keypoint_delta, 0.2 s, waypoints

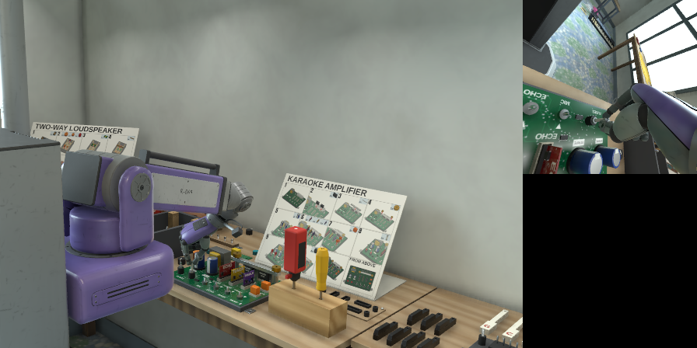R -179 578 1554, -12 93 35, -96 -1 -30, 0, tips 20 40 122, 22 57 121, 6 29 74, -8 26 70, -18 29 63. Base. Camera 646, 1 21 98, 100 -3 0

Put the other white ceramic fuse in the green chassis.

R500502500t501508497i499493498m500500500r500500498l500501502 B500500500
